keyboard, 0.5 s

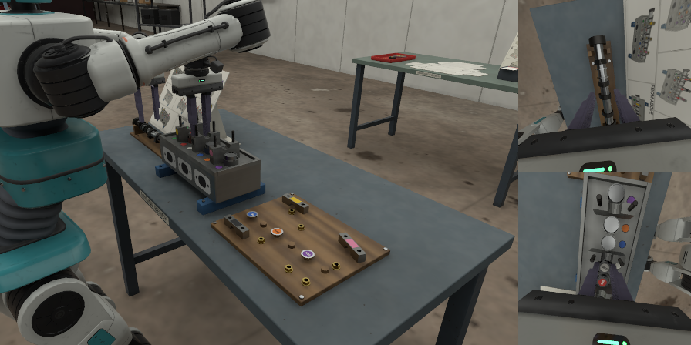R -160 368 1025, 1 100 0, -80 0 -60, 26. L -389 419 1329, 0 100 0, 80 0 60, 45. Base. Camera 504, 0 43 90, 100 -1 0

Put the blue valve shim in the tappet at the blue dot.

R> z15
